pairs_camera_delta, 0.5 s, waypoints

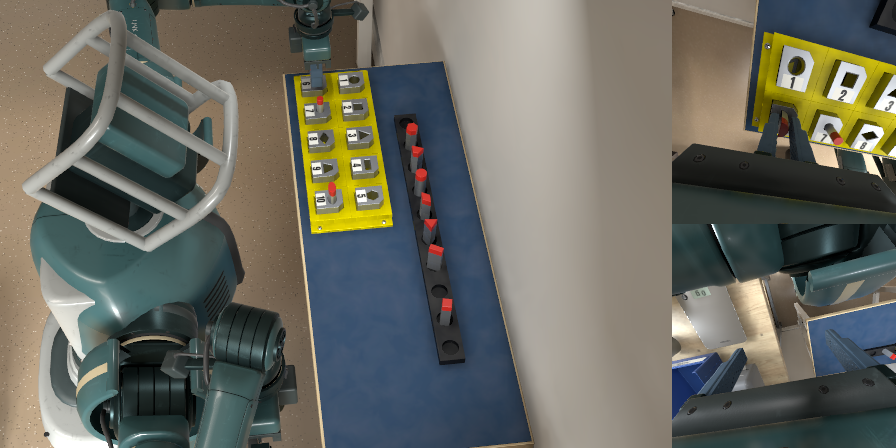R -88 235 1219, 0 58 81, -11 -81 58, 110. L -37 -274 1919, 1 58 81, 11 81 -58, 16. Base. Camera 1429, -1 -59 -81

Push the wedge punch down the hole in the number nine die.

R: position x=+0 y=+0 z=+0 | L: position x=+0 y=-9 z=-13 grip=+4 | base forward=+0 left=+0 turn_left=+0.0
